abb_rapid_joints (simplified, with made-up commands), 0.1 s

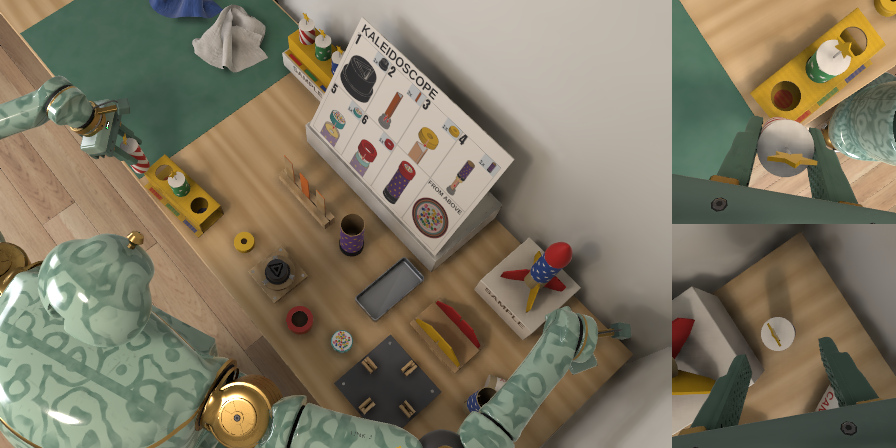R joints 119 82 -108 67 107 -86 -126, 481 -706 161, 26 -25 -93, -69 -72 1, 59. L joints 85 74 -71 119 -109 88 -50, 456 281 152, 15 -36 -92, -93 -38 -1, 37. Torso joints 261. Base. Camera 63 -419 1416, 32 17 -93, 45 -89 -1
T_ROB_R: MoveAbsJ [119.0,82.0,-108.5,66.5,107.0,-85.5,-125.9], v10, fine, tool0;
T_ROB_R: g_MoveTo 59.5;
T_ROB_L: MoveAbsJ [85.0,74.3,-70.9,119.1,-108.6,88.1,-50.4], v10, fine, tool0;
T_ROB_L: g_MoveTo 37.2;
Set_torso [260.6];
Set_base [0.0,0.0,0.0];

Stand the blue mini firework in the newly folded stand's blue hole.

T_ROB_R: MoveAbsJ [116.0,80.8,-109.2,65.2,106.8,-81.4,-127.1], v150, fine, tool0;
T_ROB_R: g_MoveTo 56.5;
T_ROB_L: MoveAbsJ [84.9,71.3,-71.1,119.0,-110.3,88.0,-47.6], v150, fine, tool0;
T_ROB_L: g_MoveTo 33.0;
Set_base [0.1,0.1,0.0];
